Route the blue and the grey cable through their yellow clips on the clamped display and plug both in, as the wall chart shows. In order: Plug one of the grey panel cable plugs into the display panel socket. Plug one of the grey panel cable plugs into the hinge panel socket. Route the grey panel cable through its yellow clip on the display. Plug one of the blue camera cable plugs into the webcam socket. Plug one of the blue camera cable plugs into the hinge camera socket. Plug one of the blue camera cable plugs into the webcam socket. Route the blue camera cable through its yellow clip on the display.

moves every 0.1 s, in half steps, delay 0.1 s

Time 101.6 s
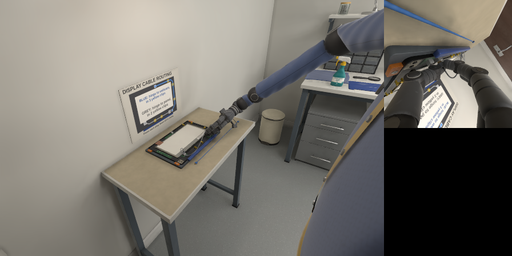C532 R519654482422537449524442422013t500483680i515497670m485540678e652541466

hold
hold
hold
R501504496501500498500
R501506496503500497500
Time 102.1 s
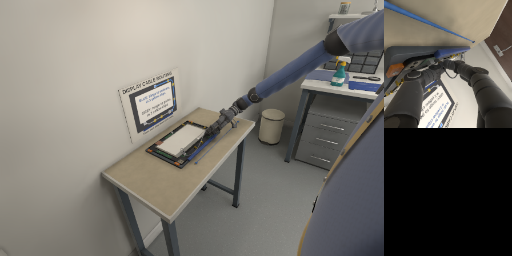C532 R519654482422537449524443422013t500484680i515498670m485540678e652541466

R501506496504500495500
R503504499504502495500
R501502498
R503502497503500497500
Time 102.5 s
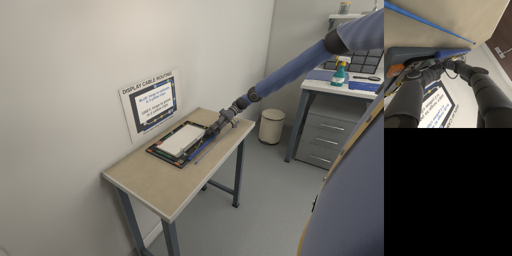C532 R519655482423540450523444420013t500484680i515498670m485540678e652540467

hold
hold
R501504496
R501506496
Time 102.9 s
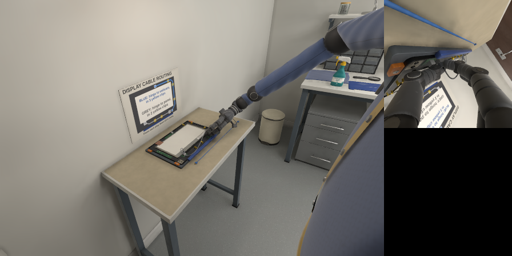C532 R519655482424541450522445420013t500484680i515498670m485540678e652539467

hold
R503506497
hold
hold
R501502496
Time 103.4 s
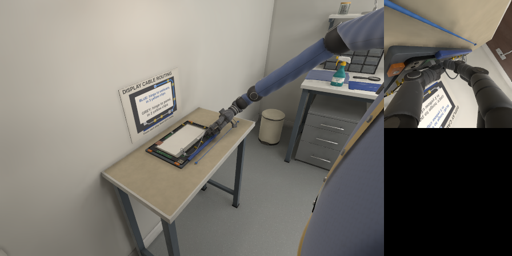C532 R519655482424541450522445420013t500484680i515498670m485540678e651539467

R501498498
R501496498
R501492498
R501490498
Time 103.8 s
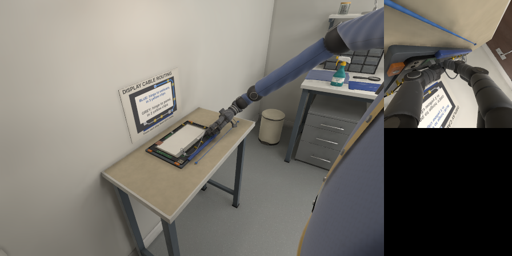C532 R519655482424541450522444420013t500483680i515498670m485540678e652538467

hold
hold
R499492497
hold
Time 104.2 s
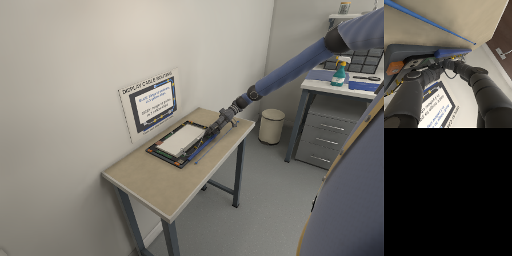C532 R519654482424541450522444420014t500482680i515497670m485540678e652538467

hold
Rt500490500i500509507
Rt500486498i500514508
Rt500489496i500518509
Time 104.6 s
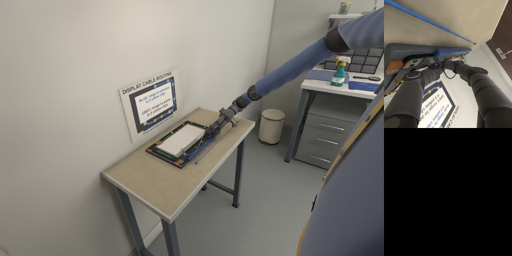C532 R519654482424541450522444420019t500478680i515498672m485540678e652538467

Rt500491498i500516507
Rt500502499i500506503
R501498498t500506500i500499500
Rt500508500
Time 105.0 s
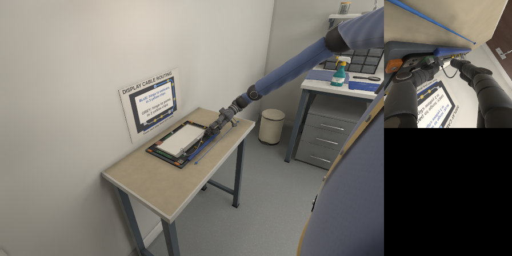C532 R519654482424541450522444420037t500469677i515515680m485540678e652538467

Rt500506499i500496498
Ri500498499
hold
Rt500501500
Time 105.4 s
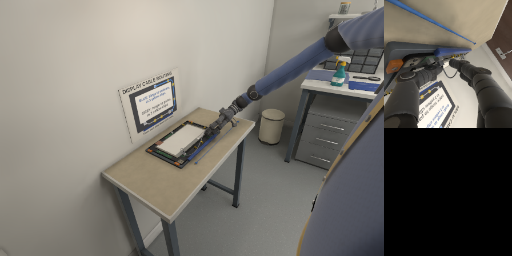C532 R519654482424541450522444420026t500477676i515511678m485540678e652538467

hold
R501496498
R503488503503500499500
R508480507
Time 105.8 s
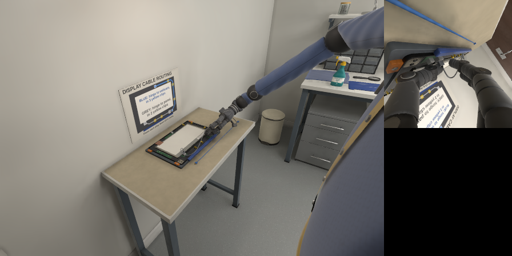C532 R519654482424541450522444420026t500478677i515511678m485540678e652538467

R509474510505496498500
R511474511510492495500
R510472513516488493500
R513470511519486490500
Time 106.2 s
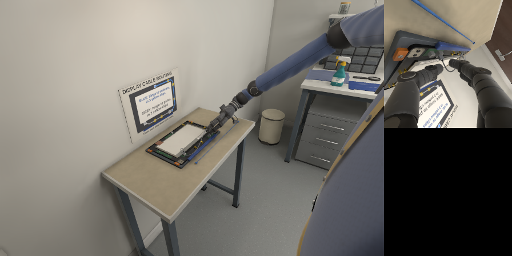C532 R521650485425545451523448418025t500478677i515511678m485540678e653533467

R513468511521484489500
R513468511521482489500
R513470511521484489500
R512472509519486490500
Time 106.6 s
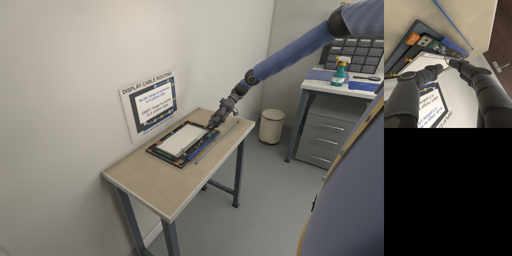C532 R524645488434556450529458414025t500478677i515511678m485540678e651522470

R509480505514490492500e485476505
R504488501508492495500e489498502
Re489504502
hold
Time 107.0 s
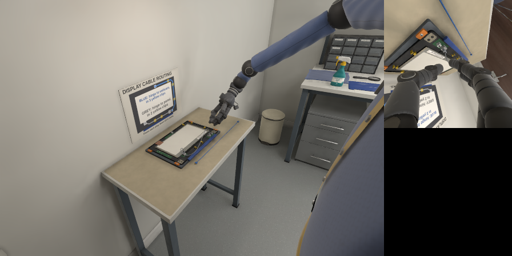C532 R526641489440564452533465412025t500478677i515511678m485540678e650516470

hold
hold
R492490488510492495500
R482484480521484491500e469478507
